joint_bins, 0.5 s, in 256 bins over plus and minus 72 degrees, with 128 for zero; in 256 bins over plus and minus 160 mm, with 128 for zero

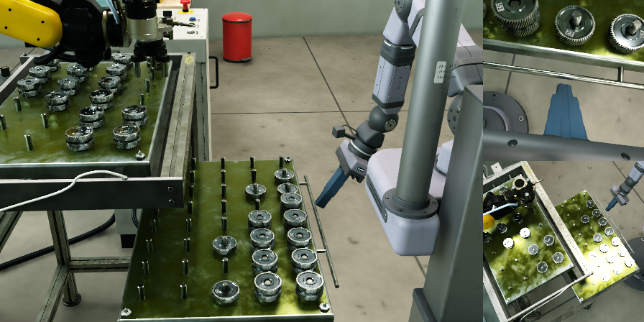R joints -11 54 118 86 30 -163, 388 200 675, -1 50 -87, 100 0 -1, 0. Torso joints 746. Camera -817 461 1452, 88 -4 -47, -4 -100 0

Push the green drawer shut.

126 128 128 129 128 129 0 128
